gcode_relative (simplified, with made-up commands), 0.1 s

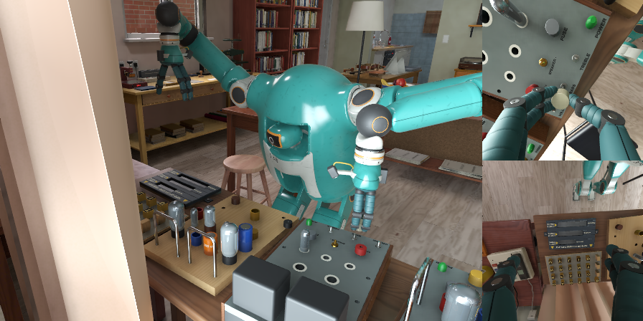R 363 -299 321, 0 0 -100, 0 100 0, 126, tips 0 -75 146, 12 74 147, -12 74 147. L 359 354 105, 5 2 -100, -90 -44 -5, 14, tips 0 15 144, 12 -15 146, -12 -16 146. Base. Camera 1058 603 520, -70 -61 -36, -66 75 1

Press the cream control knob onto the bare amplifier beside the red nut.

T2 G91 G1 X-2.0 Y13.4 Z-1.6 A-0.2 B0.0 C0.4 S0.5
